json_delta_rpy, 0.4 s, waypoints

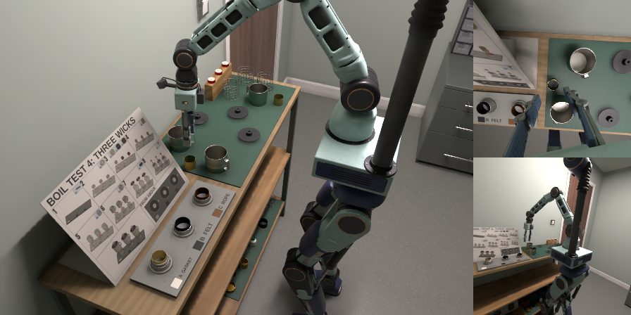R 507 160 151, 4 3 -100, 32 -95 -1, 57. Base. Camera -32 1083 1004, 28 -69 -67, -93 -38 0

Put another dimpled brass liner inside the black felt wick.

{"arm": {"position": {"x": 3.1, "y": -0.8, "z": -94.4}, "rotation": {"roll": -0.3, "pitch": -0.1, "yaw": -0.5}}}
